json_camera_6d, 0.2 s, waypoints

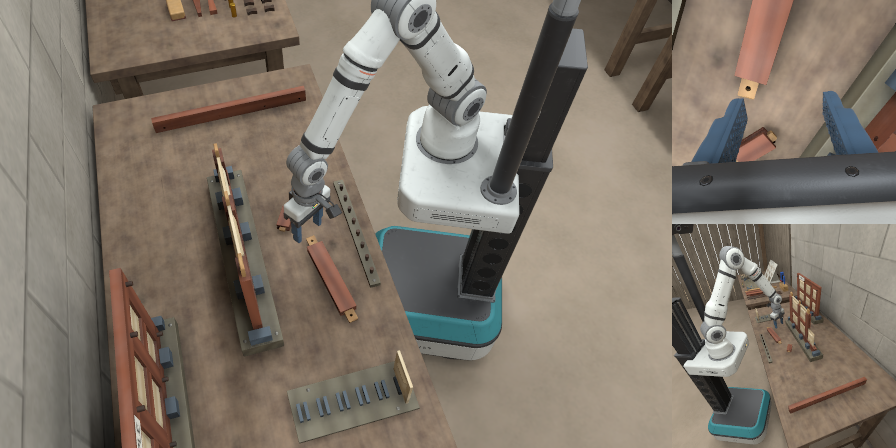R -69 12 1429, -3 62 79, -65 58 -48, 60. Base. Camera 1334, 0 -57 -82
{"arm": {"position": [-0.069, 0.012, 1.429], "rotation": [0.756, 0.531, -0.383, -0.654, 0.582, -0.484], "gripper": 0.060}, "base": [0.000, 0.000, 0.000]}

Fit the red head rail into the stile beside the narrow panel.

{"arm": {"position": [-0.045, 0.047, 1.446], "rotation": [0.610, 0.642, -0.464, -0.793, 0.488, -0.366], "gripper": 0.060}, "base": [0.000, 0.000, 0.000]}
